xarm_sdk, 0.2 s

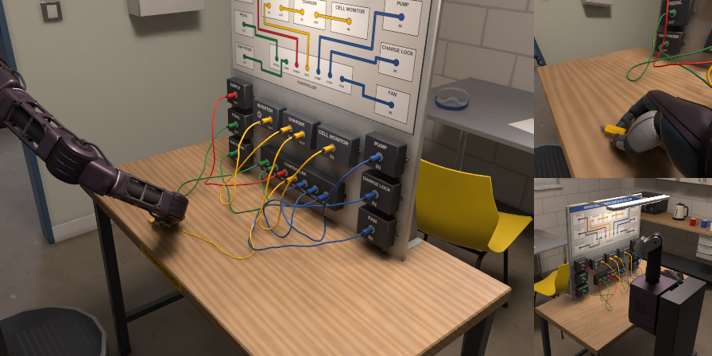R 368 -351 811, -33 56 -76, 87 50 0, 2, tips 14 28 104, 14 49 105, 6 37 60, -9 34 53, -18 33 48. Base. Camera -139 -1515 1568, 54 71 -45, 79 -61 0
arm.set_servo_cartesian([367.8, -351.4, 811.1, -179.7, -40.3, 119.8])
arm.set_gripper_position(24)
arm.move_thumb(13.6, 27.9, 104.3)
arm.move_index(13.8, 48.5, 105.3)
arm.move_middle(5.7, 36.9, 59.7)
arm.move_ring(-8.6, 33.8, 52.6)
arm.move_little(-17.7, 32.9, 48.0)
base.move(0.0, 0.0, 0.0)

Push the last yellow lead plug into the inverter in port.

arm.set_servo_cartesian([368.0, -350.8, 810.3, -179.7, -40.3, 119.8])
arm.set_gripper_position(0)
arm.move_thumb(15.3, 51.8, 93.8)
arm.move_index(17.2, 25.6, 94.1)
arm.move_middle(5.7, 36.9, 57.6)
arm.move_ring(-8.6, 33.8, 50.7)
arm.move_little(-17.0, 32.9, 46.8)
base.move(0.0, -0.2, 0.0)
